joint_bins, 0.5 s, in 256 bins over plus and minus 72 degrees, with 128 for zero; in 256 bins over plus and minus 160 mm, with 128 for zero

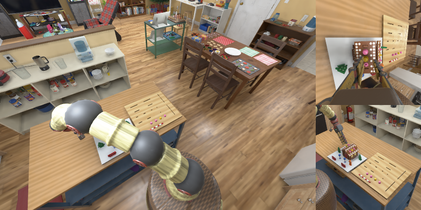R joints -33 48 13 72 -28 71 52, 620 242 1026, -4 -56 -83, -5 -83 56, 31. Torso joints 364. Base. Camera 43 155 1849, 50 -37 -78, -58 -81 1

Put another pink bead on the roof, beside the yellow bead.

144 102 137 156 129 102 119 66 128 128 128 128
